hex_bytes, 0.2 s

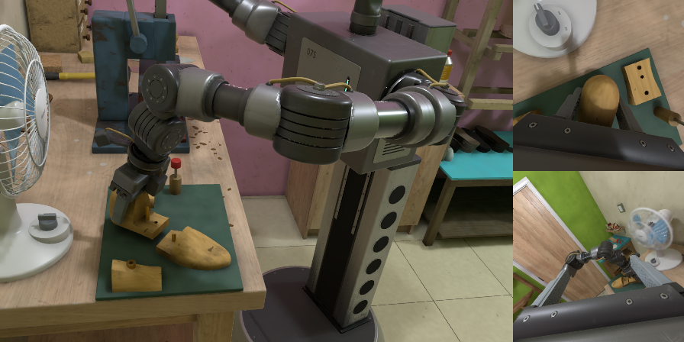R -74 175 1012, -10 15 -98, -93 34 14, 110. L -185 569 738, -28 95 13, 41 0 91, 58. Camera 623, 6 53 85, 99 -11 0

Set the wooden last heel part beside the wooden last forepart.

8008008008008008000007CB7B88398057F37CCA38
